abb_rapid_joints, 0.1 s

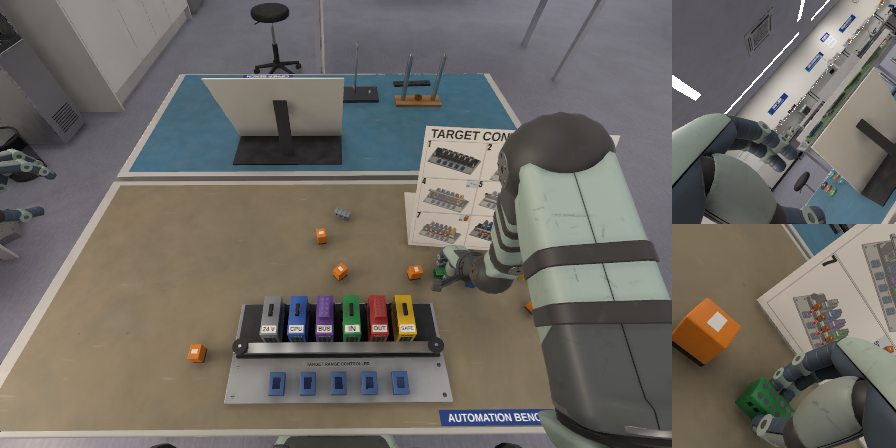R joints 114 -2 -19 114 -22 36 -6, 480 -264 839, 1 0 -100, 100 -1 1, 16, tips 13 25 105, 20 53 106, 6 53 105, -8 34 55. L joints 170 29 -67 117 -78 -8 -59, 421 419 1182, 61 -22 -76, -71 27 -65, 41, tips 12 -12 104, 20 -66 105, 5 -66 105, -8 -34 55. Torso joints 768. Base. Head 0 53. Camera 128 1 1493, 61 0 -80, 0 -100 0
T_ROB_R: MoveAbsJ [114.5,-2.4,-18.6,114.5,-21.6,36.2,-6.2], vmax, fine, tool0;
T_ROB_R: g_MoveTo 15.9;
T_ROB_R: Set_thumb [12.8,24.7,104.8];
T_ROB_R: Set_index [19.7,52.9,105.5];
T_ROB_R: Set_middle [5.6,53.4,105.5];
T_ROB_R: Set_ring [-8.3,34.0,54.7];
T_ROB_L: MoveAbsJ [170.1,29.5,-66.7,117.2,-77.9,-7.8,-59.3], vmax, fine, tool0;
T_ROB_L: g_MoveTo 41.3;
T_ROB_L: Set_thumb [12.2,-12.3,104.2];
T_ROB_L: Set_index [20.4,-66.0,105.1];
T_ROB_L: Set_middle [4.7,-66.4,104.7];
T_ROB_L: Set_ring [-8.4,-33.5,55.1];
Set_torso [767.6];
Set_base [0.0,0.0,0.0];
Set_head [-0.1,52.6];

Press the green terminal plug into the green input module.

T_ROB_R: MoveAbsJ [114.6,-2.4,-18.7,114.6,-21.7,36.2,-6.2], vmax, fine, tool0;
T_ROB_R: g_MoveTo 0.1;
T_ROB_R: Set_thumb [14.8,42.9,98.1];
T_ROB_R: Set_index [18.8,43.3,102.5];
T_ROB_R: Set_middle [4.6,45.9,101.8];
T_ROB_R: Set_ring [-8.3,34.0,52.2];
T_ROB_L: g_MoveTo 41.5;
T_ROB_L: Set_thumb [12.1,-12.0,104.2];
T_ROB_L: Set_index [20.4,-66.1,105.1];
T_ROB_L: Set_ring [-8.3,-33.5,55.2];
Set_base [0.0,-0.1,0.0];
